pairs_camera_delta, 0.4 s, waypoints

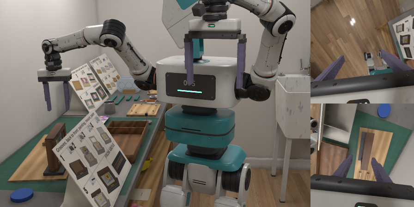R -412 17 1521, 3 96 28, -100 3 0, 65. L 160 -59 974, 4 96 28, -89 -10 45, 128. Base. Camera 704, -4 -96 -28

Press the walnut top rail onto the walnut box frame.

R: position x=+3 y=-7 z=-2 rotation rx=+0.1 ry=+0.1 rz=-0.3 | L: position x=+0 y=+0 z=+0 | base forward=+0 left=+0 turn_left=+0.0
